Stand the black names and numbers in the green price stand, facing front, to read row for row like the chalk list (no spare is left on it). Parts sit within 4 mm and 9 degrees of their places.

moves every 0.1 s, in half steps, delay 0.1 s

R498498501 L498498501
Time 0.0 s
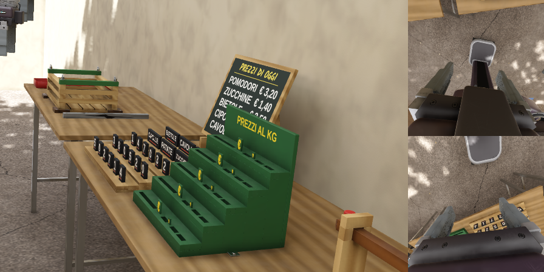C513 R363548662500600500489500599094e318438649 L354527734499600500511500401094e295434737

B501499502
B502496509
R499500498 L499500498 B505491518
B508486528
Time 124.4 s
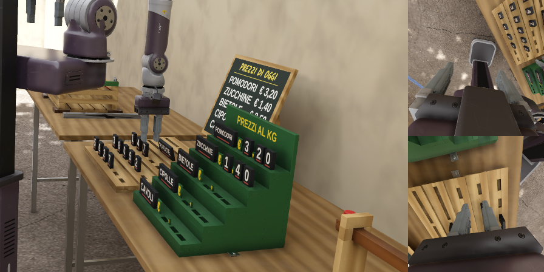C513 R468604666501600499408501461028e465476659 L376527709500600499593500463094e346434658

R457566565
R472580541
R486572522
R495550509
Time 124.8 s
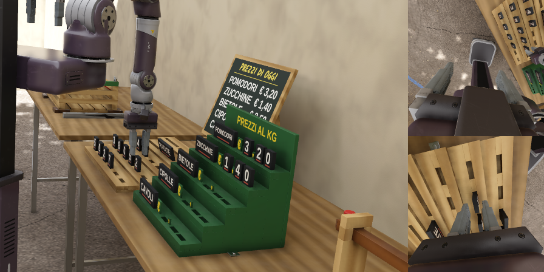C513 R460620677501600499408500461028e457491671 L376527709500600499593500463094e346434658

R500526500
R499510498501500502500
hold
hold
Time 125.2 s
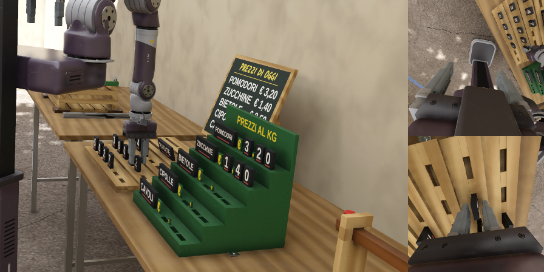C513 R460626678500600500408500461028e456498670 L376527709500600499593500463094e346434658

hold
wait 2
R500500496
hold
hold
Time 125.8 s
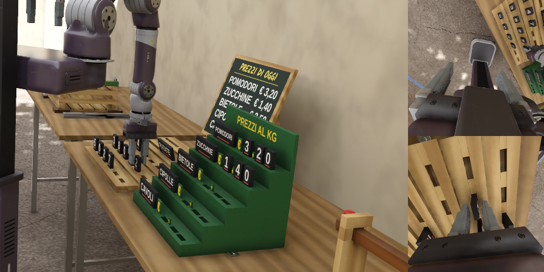C513 R460626678500600500408500461028e456498670 L376527709500600499593500463094e346434658

R499498498502500499472
hold
hold
hold
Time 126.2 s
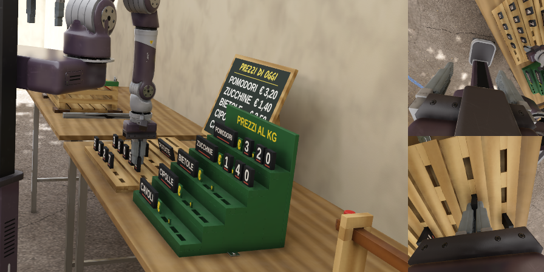C513 R460626677500600500408500461009e456498669 L376527709500600499593500463094e346434658

hold
R500496500
R500492500
R500470496
R501440493
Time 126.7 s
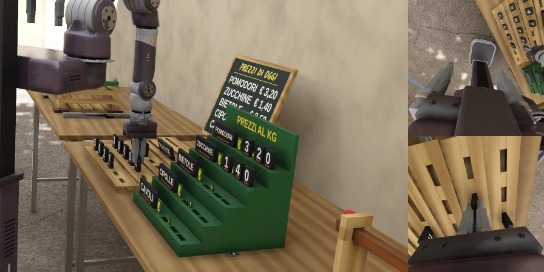C513 R460624678500600500408500461009e456498669 L376527709500600499593500463094e346434658

R508424474
R522422446
R533434422
R539450406
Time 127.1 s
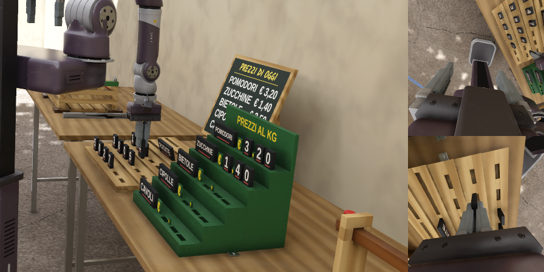C513 R464608670500600501408500461009e457483662 L376527709500600499593500463094e346434658

R542460400
R542464400
R542464400
R543464401497500497500e563458450 Le499500498
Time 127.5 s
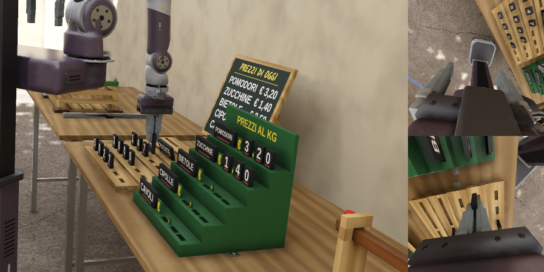C513 R474599650499600502408500461009e461474643 L376527708500600499593500463094e346434658

R543464401e575456453 Le499502498
R546466402e573460443 Le497502499
R547466404e551464433
R547466406498500501500
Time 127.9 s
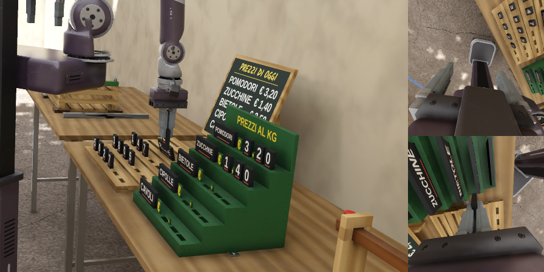C513 R484590630500600500408500461009e470465628 L376527709500600499593500463094e346435658

R549464405
R553460408
R559458412
R563458412
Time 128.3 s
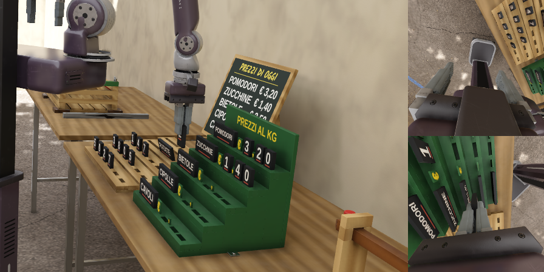C513 R496583610500600501408500461009e473459614 L376527708500600499593500463094e346434658

R562466419
R558476430
R549510447
R537556461
